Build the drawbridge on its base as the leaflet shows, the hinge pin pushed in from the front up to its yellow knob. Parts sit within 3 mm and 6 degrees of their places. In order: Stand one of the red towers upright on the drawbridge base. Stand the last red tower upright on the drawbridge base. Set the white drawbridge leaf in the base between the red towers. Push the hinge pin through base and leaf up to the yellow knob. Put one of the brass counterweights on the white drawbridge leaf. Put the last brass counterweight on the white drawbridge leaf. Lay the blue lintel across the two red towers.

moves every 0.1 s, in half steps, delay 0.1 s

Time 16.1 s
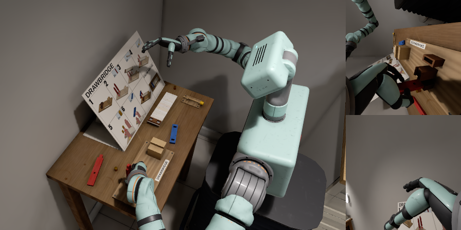C551 R501672451460518410412464532081t513490603i518589604m503590605e594711514 L483738370444579525459500409013t515479591i515444592m505463555e527712274

Lt499506500i499492499m500500505
Lm500500505
Lm500500505
hold
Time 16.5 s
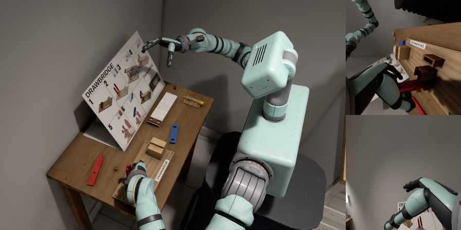C551 R501672451460518410412464532081t513490603i518589604m503590605e594711514 L483738370444579525459500409022t514485591i514437591m505463560e527712274

hold
hold
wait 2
L504494500
L513480495499496498500
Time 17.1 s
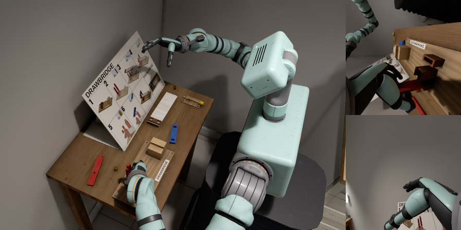C551 R501672451460518410412464532081t513490603i518589604m503590605e594711514 L483738370444579525459500409023t514485591i514436591m505463562e527712274

L521462492500492494500
L521438492500486489500e491456488
L513424495501480487500
L489430504504474488500
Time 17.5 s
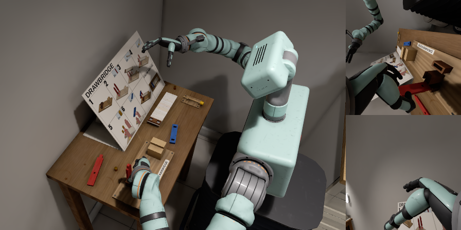C551 R501672451460518410412464532081t513490603i518589604m503590605e594711514 L486726369448583519469503405023t514485591i514436591m505463562e525702272

L461446515504470492500
L441470520503466497500
L436492522503464501500
L442508522503464503500
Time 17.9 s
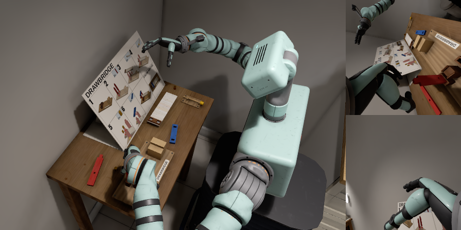C551 R501672451460518410412465532081t513490603i518589604m503590605e594711514 L475719372447585508494505400023t514485591i514436591m505463562e515697278

L450518521501462504500e464544546
L460526517499462503500e466548547
L468528516499464503500
L474528516498464501500
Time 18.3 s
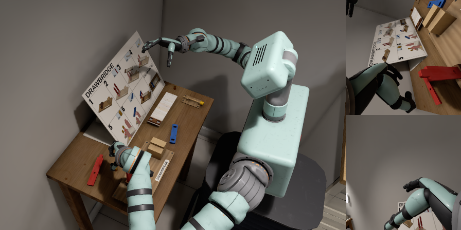C551 R501672451460518410412465532081t513490603i518589604m503590605e594711514 L464725376446584492523506403023t514485591i514436591m505463562e508705287

L478528515497464499500
L483526511497464499500
L486524509497466499500
L490518508498474501500
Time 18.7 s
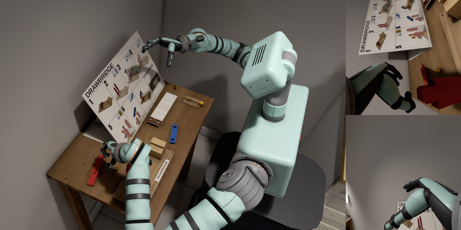C551 R501672451460518410412464532081t513490603i518589604m503590605e594711514 L460731378452584477548503412023t514485591i514436591m505463562e503712297

L494510507498482501500
L499504503500490500500
hold
hold
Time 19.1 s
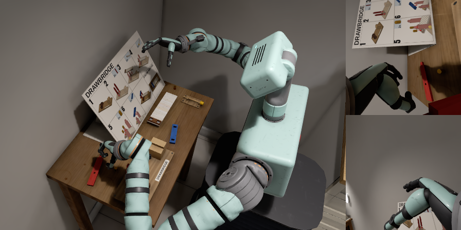C551 R501672451460518410412464532081t513490603i518589604m503590605e594711514 L459733379454584472556503417023t514485591i514436591m505463562e502714301

hold
R502496499 L502494499
R504486499e503482501 L502484499e501492504
R506470498501500502500e509458501 L502470499e506474504
R507454495e510442498 L504454499e510456503
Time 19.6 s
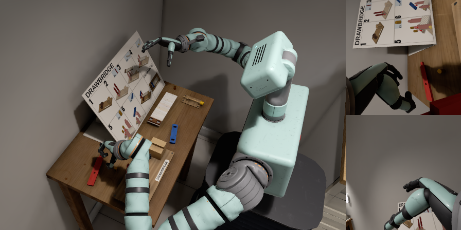C551 R501670451460518410412464532081t513490603i518589604m503590605e595706514 L459731379454584472556503417023t514485591i514436591m505463562e503711301

R507446495e509436496 L506446498501500502500e510450503
R506446498e507434497 L504446499e508450504
R502454499e507442497 L502454499e508454504
R498460501e505448496 L500458500e508458504
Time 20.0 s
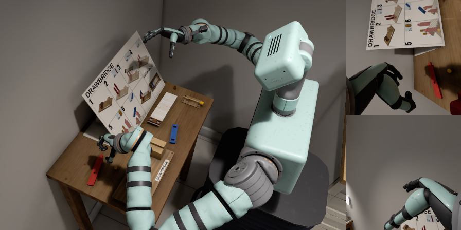C551 R502659451460518410413463532081t513490603i518589604m503590605e598692514 L459719379453584472556504417023t514485591i514436591m505463562e505700301

R498462501e504452494 L500462500e508462504
R500462500e504454494 L502464499e510462503
R501464497e506454493 L502464499e510462505
R501466497e506452493 L502464499499500498500e510462505
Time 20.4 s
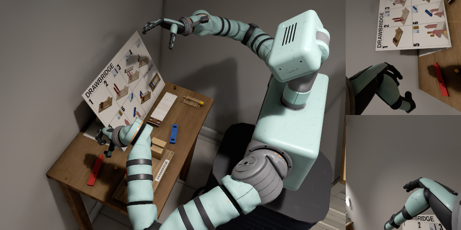C551 R501650451460518410412464532081t513490603i518589604m503590605e599681513 L459711379453584472556504417023t514485591i514436591m505463562e507691301

R500474500e506456493 L502472499e512466504
R500486500499500498500e503474497
R500498500
L500500500
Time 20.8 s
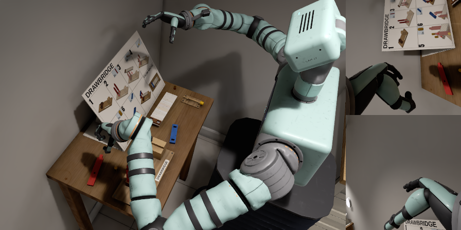C551 R501647451460518410412464532081t513490603i518589604m503590605e600675512 L459707379454584472556503417023t514485591i514436591m505463562e509686302

R500494500
hold
hold
L499508498503496503500
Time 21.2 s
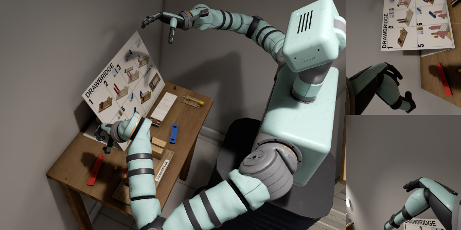C551 R500647451460518410412465532081t513490603i518589604m503590605e600675512 L459707379454584472556503417023t514485591i514436591m505463562e509686302

L493528498506492504500
L485552501509484507500
L480572503512478510500
L479582506512474510500
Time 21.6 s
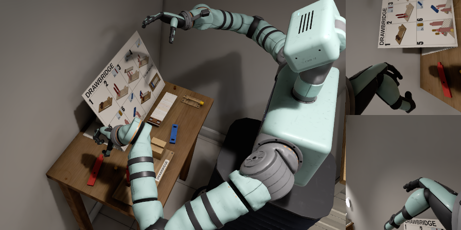C551 R501647451460518410412465532081t513490603i518589604m503590605e600675512 L456717379453584472563509423023t514485591i514436591m505463562e512695304

L479584508509470507500
L483578513506468504500
L487570516503466501500
L489560515499466498500
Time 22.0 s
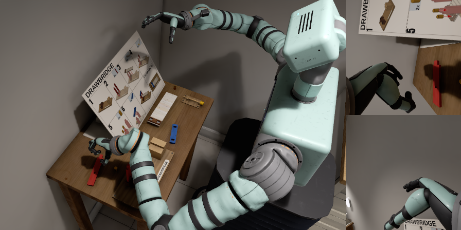C551 R501647451460518410412465532081t513490603i518589604m503590605e600675512 L451735381457584467579516440023t514485591i514436591m505463562e517706315

L490552514498468494500e505520569
L492544514497468493500e501510570
L496540512498468488500
L498534507498470488500
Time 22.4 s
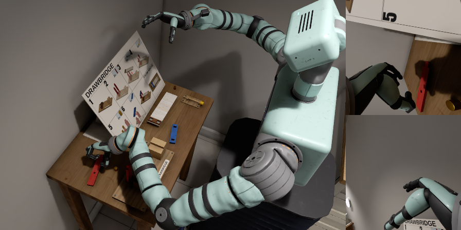C551 R501647451460518410412465532081t513490603i518589604m503590605e600675512 L450747384472585456592511462023t514485591i514436591m505463562e518710330

L499530503498472488500
L498524501498478490500
L499518498499484492500
L501506497500490496500
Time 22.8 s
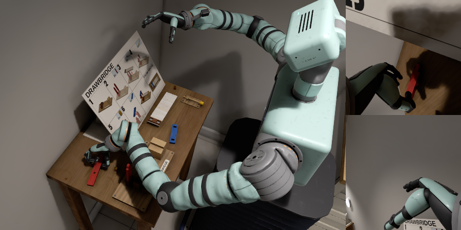C551 R501647452460518410412465532081t513490603i518589604m503590605e600675512 L449755385489586451598502480023t514485591i514436591m505463562e518709340

L501500497
hold
hold
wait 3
L502506499
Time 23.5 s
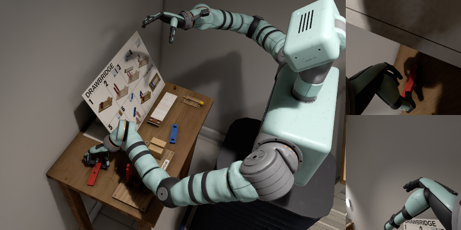C551 R501647451460518410412465532081t513490603i518589604m503590605e600675512 L449755385491586450599500483023t514485591i514436591m505463562e518709341

L502516499
L502514499501500497500
L502508499
L502504499
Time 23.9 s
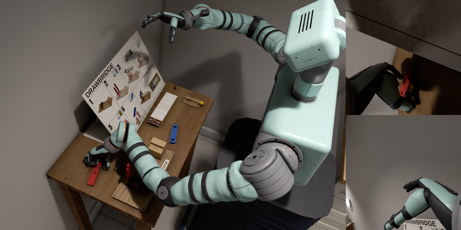C551 R501647451460518410412465532081t513490603i518589604m503590605e600675512 L449759385492587451599499483023t514485591i514436591m505463562e519709342

hold
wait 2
Lt501495500i500505501
hold
Lt501495500
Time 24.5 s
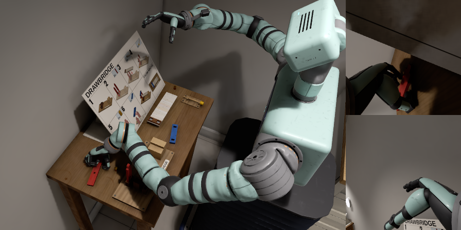C551 R501647451460518410412464532081t513490603i518589604m503590605e600675512 L450759386492587451599499483020t514483591i514438591m505463562e519709342

Li500505500
Li501505500
Lt500499500i501505500
Lt500498500i501505500
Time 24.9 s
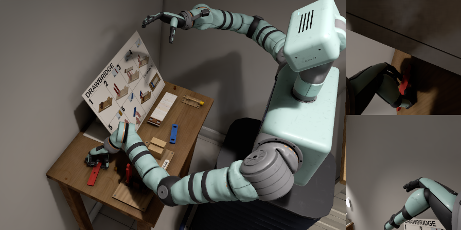C551 R501647451460518410412464532081t513490603i518589604m503590605e600675512 L449759386492587451599500483013t514479591i514443592m505463562e519709342

Lt500497500i500505500
Lt500500499i500501499
Lt500497498i500503498m500500499
Lt500494497i501506497m500500497
hold
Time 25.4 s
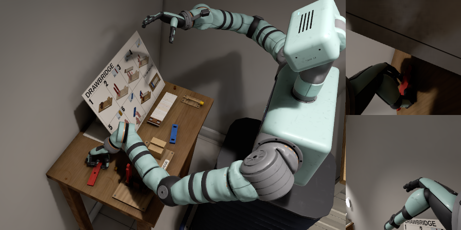C551 R501647451460518410412464532081t513490603i518589604m503590605e600675512 L450759386492587451599499483012t514479590i515445591m505463562e519709342

L501494497t501496499i501505499m500500497
L501488497t501498499i501504499m500500497
L501480497t500499500i500503499
L501472497m500500497
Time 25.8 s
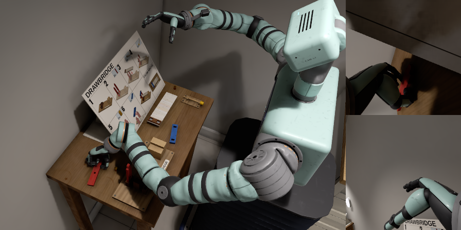C551 R501647451460518410412465532081t513490603i518589604m503590605e600675512 L449758385492587451599499483011t515477590i515445591m505463557e519709342

L503470497
L502474499
L502482499
hold
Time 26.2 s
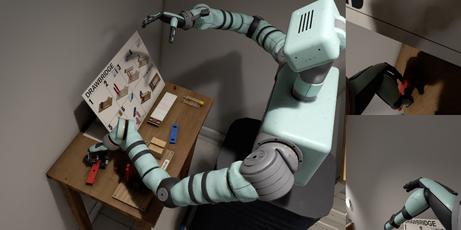C551 R501647451460518410412464532081t513490603i518589604m503590605e600675512 L450752385492587451599499483011t514478591i514445591m505463555e519709341

hold
hold
hold
L501482497506498504500
L502466495514494508500
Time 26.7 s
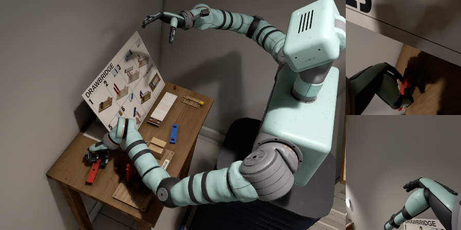C551 R501647451460518410412465532081t513490603i518589604m503590605e600675512 L449751385491587452599501484011t514478591i514445591m505463555e519710340

L506452487522490509500e502506471
L508440482528488511500
L512438476530486512500t500498499
L515438473530486512500i501504498m500499499
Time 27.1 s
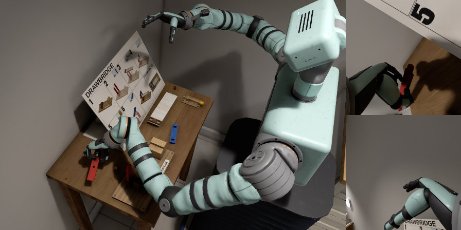C551 R501647451460518410412464532081t513490603i518589604m503590605e600675512 L451739383487595470599511494011t514478591i514445591m505463555e521713333

L518440470530486512500t500497498i501505498m500499498
L522446468530486512500t500496498i501506498
L529450468530484512500t500495498e529520468
L532454466530484512500i501507497e532522471
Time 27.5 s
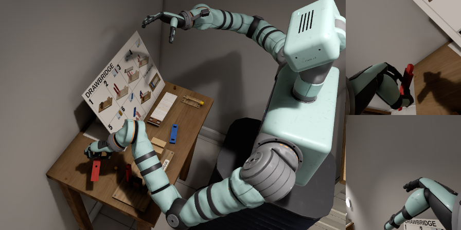C551 R501647451460518410412464532081t513490603i518589604m503590605e600675512 L456727377480598492598520508011t515477590i515445591m505462553e527717325

L534460466530484512500t500493498i501509497e538524477
L537464469530484512500t500493497e542524480
L542468469528482513500e545524483
L544474470528482511500
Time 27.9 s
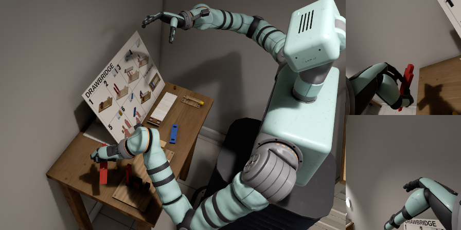C551 R501647451460518410412464532081t513490603i518589604m503590605e600675512 L464719370471595512593526526011t514477591i514445592m505462553e537723320

L546480474528482511500
L547484478528480513500
L548490480528478513500
L551494483528478511500e560518490
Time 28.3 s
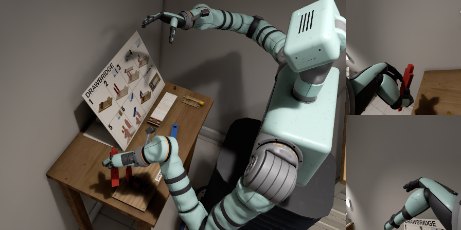C551 R501647451460518410412464532081t513490603i518589604m503590605e600675512 L473716366459587527585526545011t514477591i514445592m505462553e551728318

L551498487527480509500
L549502488525478510500
L548508491526476512500t500494498i501508497
L547512493526476512500t500493497i502509496
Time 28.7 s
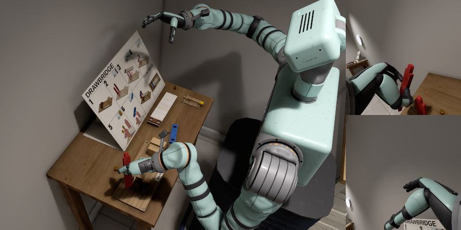C551 R501647451460518410412464532081t513490603i518589604m503590605e600675512 L484716364447577536574521564011t514477591i514445592m505462553e565731317

L545516496523476511500t500494497i501508496e555502492
L542518499523476511500t500496498i501505497e539498483
L536524499525474510500t500497499i501505498e540498492
L532528499524474508500m500500501e547500506
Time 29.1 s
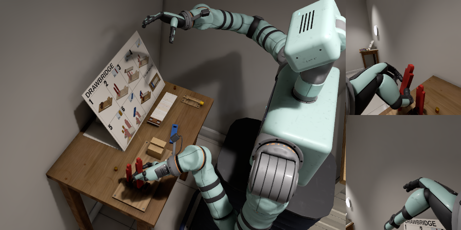C551 R501647451460518410412464532081t513490603i518589604m503590605e600675512 L493721363434565537558513580011t514477591i515445592m505462553e577731315

L526528501522476509500e545500513
L520530503522476507500e539500518
L513526501517480506500
L506518500512488504500
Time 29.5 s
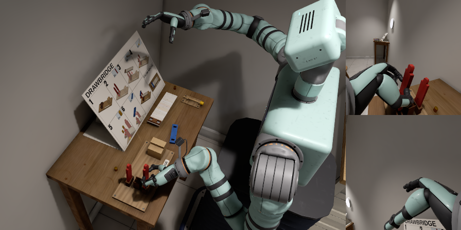C551 R501647451460518410412464532081t513490603i518589604m503590605e600675512 L497727364424555534542503591011t514478591i515445592m505462554e585731318

L503510497507494502500
hold
hold
hold
hold
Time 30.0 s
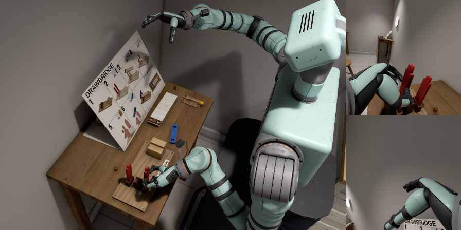C551 R501647451460518410412465532081t513490603i518589604m503590605e600675512 L497728364422553534540500592011t514478591i515445592m505462554e586731318

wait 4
L499498498
hold
L499498498
hold
L501498497
L501498497500498500500
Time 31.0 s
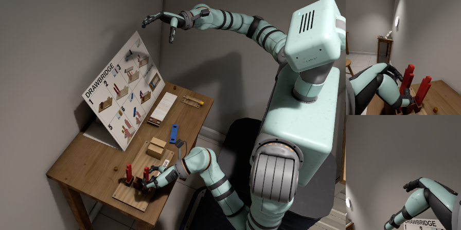C551 R501647451460518410412464532081t513490603i518589604m503590605e600675512 L497729364422553534540500592011t514478591i515445592m505462554e586731318

L501500497500496500500
L502502499502494499500
L502506499
L501510497
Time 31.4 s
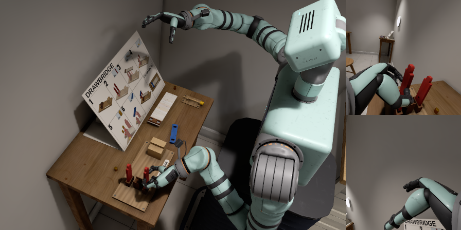C551 R501647451460518410412465532081t513490603i518589604m503590605e600675512 L497730364421553532537499593011t514478591i515445592m505462554e587731320

L501516497
L501522497
L501524497
L501522497
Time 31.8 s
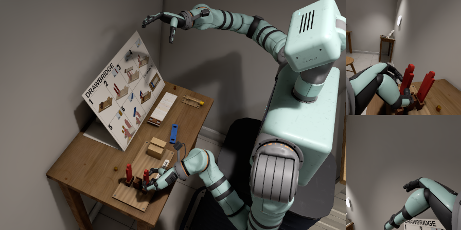C551 R501647451460518410412464532081t513490603i518589604m503590605e600675512 L497735364421553532537499593011t514478591i515445592m505462554e588731319

L501518497
L501512497e495500493
Le493500494
hold
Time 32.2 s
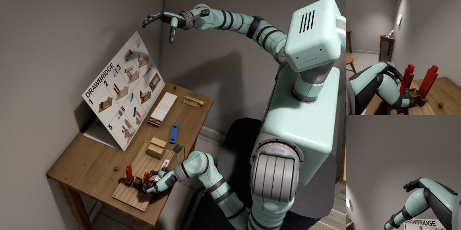C551 R501647451460518410412464532081t513490603i518589604m503590605e600675512 L497738364421553532537499593011t515478591i515445592m505462554e587731317

hold
Rm500499500 Lt500496498i501506497
Ri498500500m500487500 Lm500500499
Ri497500500m500460488
Ri496500500m501453471
Ri497500500m502464460
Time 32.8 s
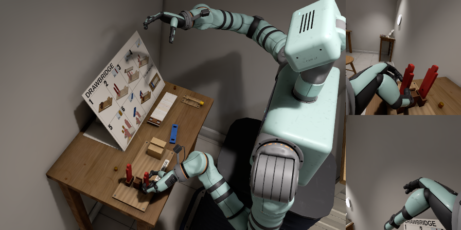C551 R501647451460518410412465532073t513490603i516589604m503562600e600675512 L497738364421553532537499593011t515478591i515445592m505462553e587731317

Rm502484469
Ri499500500
hold
Rm500500498
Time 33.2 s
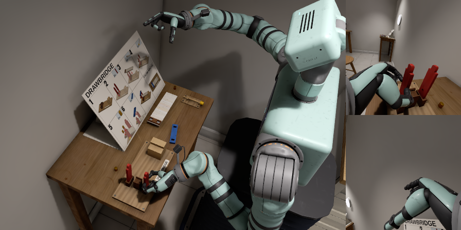C551 R501647451460518410412464532061t513490603i513589604m505537564e600675512 L497738364421553532537499593011t515478591i515445592m505462553e587731317

R503508497502500499500t500504501i500496501 Lt500498500i500503499
R504530500503502497500 Lt501500500i500501500
R508556505504502494500t500505501i500496501 Lt500501500i500499500
R512580508507502489500t500505501i500495501 Lt499502500i500498500
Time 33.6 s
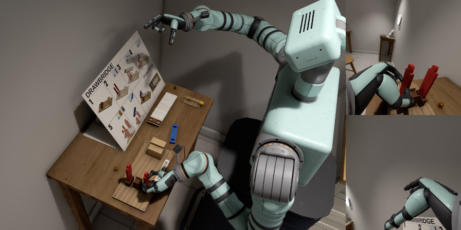C551 R501652452460520411412466532056t513493604i513585605m505537562e603677512 L497738364421553532537499593012t515478591i515445592m505462553e587731317

R512594510508502488500t500514502i500486502m500500498 Lt499503500i500497500
R512598510508502488500t500503501i500496501m500499500 Lt499503500i500497500
R513598512508502488500t500511501i500489501m500500499 L507492495499500498500t499507500i499493499m500501503
R513600512508502488500t500496499i500505499m500500501 L516484492497502493500t499504500m500501506
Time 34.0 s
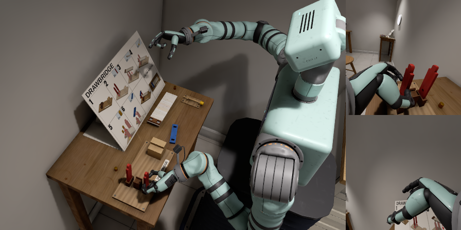C551 R504674455460528413410471532043t513501606i513577607m505536562e610683511 L497738364422553532537499593017t514481591i515442592m505462553e588731318

R513600512508504486500t500501500i500498500m500501500 L522472490494502483500i499496500m500501506
R515598511510504486500t500509500i500491500m500500498 L524458489492504478500m500500505
R514598514510504488500t500496499i500505499m500500501 L514446492490508474500m500500504e497506542
R514600514510504488500m500500501 L497434499488514474500e469510559
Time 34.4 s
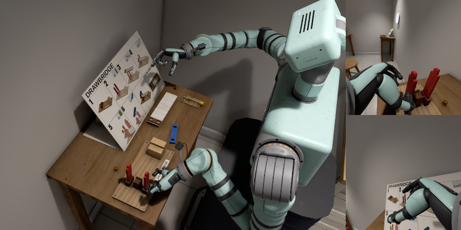C551 R507697458461537416408478533035t513506606i513570607m505537561e615689509 L502731362431565531540499592022t513485591i514437592m505463560e590731324

R511600513511504485500 L477430507490520478500e436512558
R511600513511504483500 L457434516494528483500e408508545
R509598512513506482500 L445446525498532490500e401502527
R509598507513506482500 L442462526501534497500e408496498
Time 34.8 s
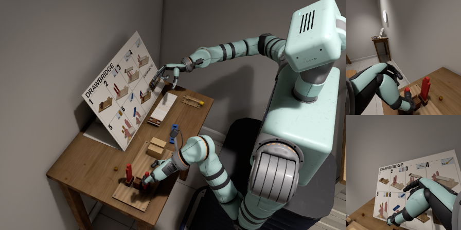C551 R509721462463548420407486535048t513498605i513581605m505537562e617694507 L495717365448577537555497583022t513485591i513437592m505463562e572733334

R508598504513506482500 L445474525504534500500e411492469
R506596498514506480500 L450482525505534502500e424490456
R502580493513504482500 L452490526506534504500e440486454
R496560491510504486500 L454496526508534505500e449484449
